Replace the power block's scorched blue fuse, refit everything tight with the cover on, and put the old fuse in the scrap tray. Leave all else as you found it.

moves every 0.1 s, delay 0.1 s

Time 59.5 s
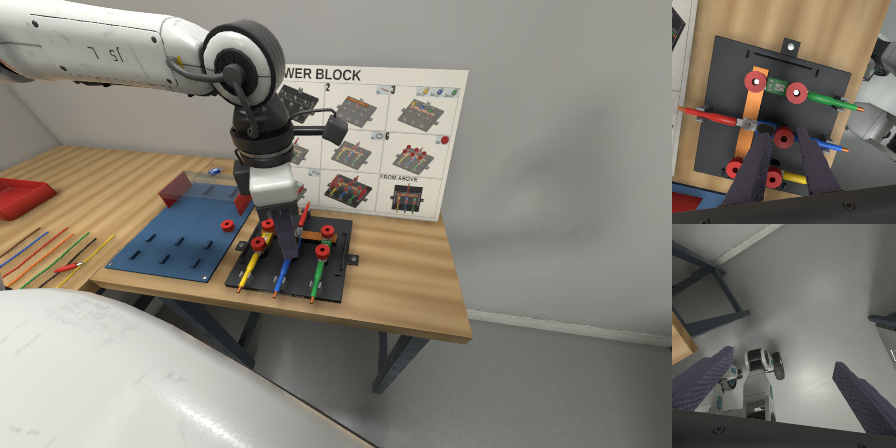C545 R602546254500600500569500428128e625510189 L479578313500600500525500403034e404504310

Le500504502
L500500500
L500499500500500500466
hold
hold
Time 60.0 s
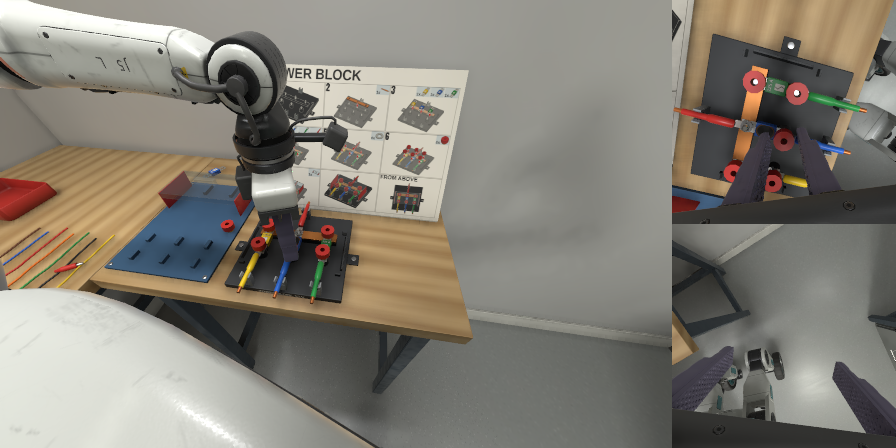C545 R602546254500600500569500428128e625510189 L479580313500600500525500403034e404506311

hold
hold
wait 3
L500500500500477500500
L500500500500454500500
L500500501500447500500e500494497
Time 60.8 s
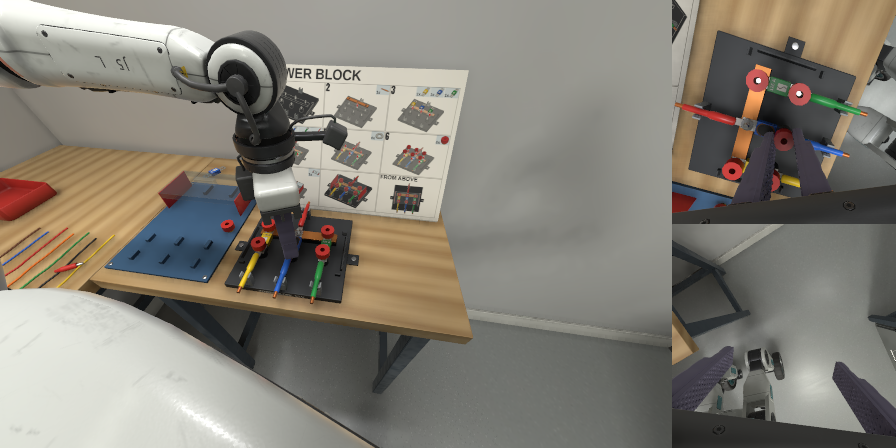C545 R602546254500600500569500428128e625510189 L479580313500600500538500408023e404505310

L500500501500447500500
L500500501500447500500
L500500501500447500500e501492496
L500500501500446500500
L500500501500446501500e503492497
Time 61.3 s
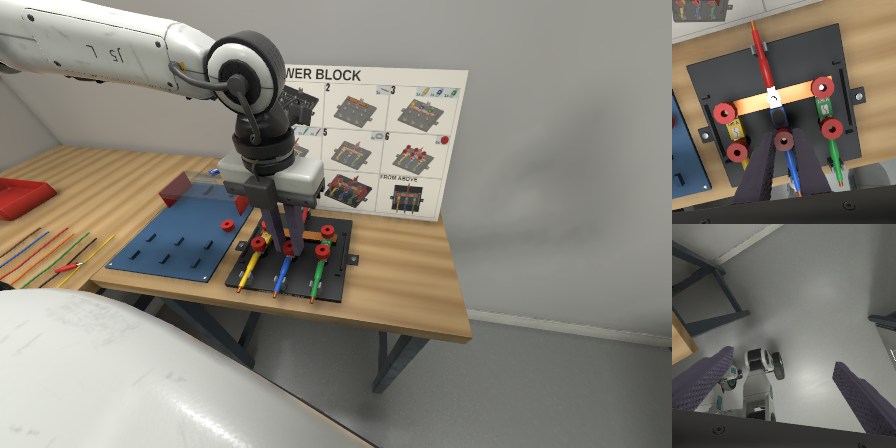C545 R602547254500600500569500428128e625510190 L479579313500600500599500484023e405501308

L500500501500447501500
L500500501500447501500
L500500501500446501500
L500500501500446501500e504490496
L500500501500447501500
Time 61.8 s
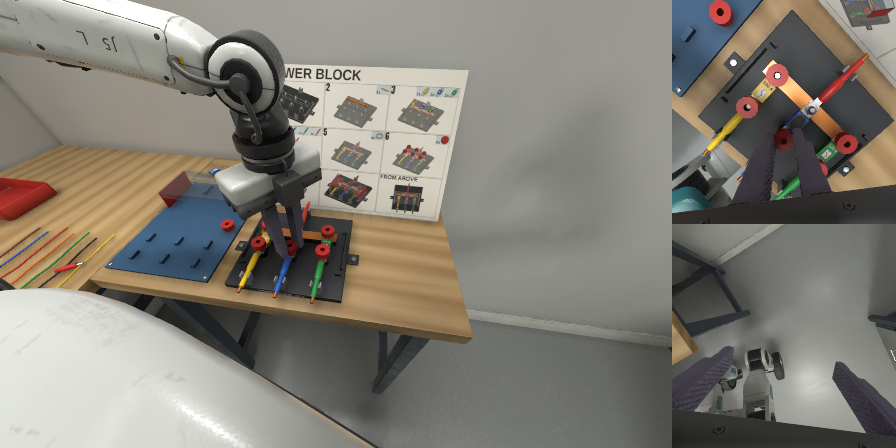C545 R602546254500600500569500428128e625510190 L479579313500600500564500576023e406495305

L500500501500447500500
L500500500500446500500
L500500500500446501500
L500500500500447501500e506490495
L500500501500447500500e501498499
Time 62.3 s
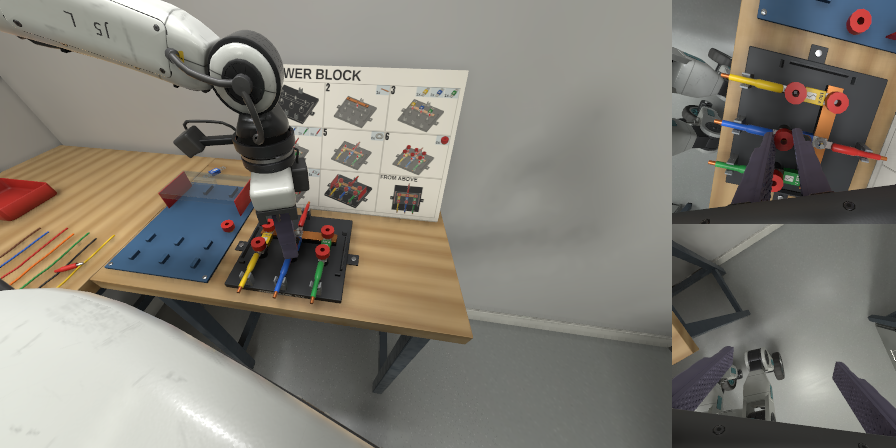C545 R602546254500600500569500428128e625510190 L479579313500600500468500595023e409488301

L500500501500447500500e500500500
L500500500500447500500e501499499
L500500500500446500500e500502501
L500500500500446501500e501501501
L500500500500447501500e501500501
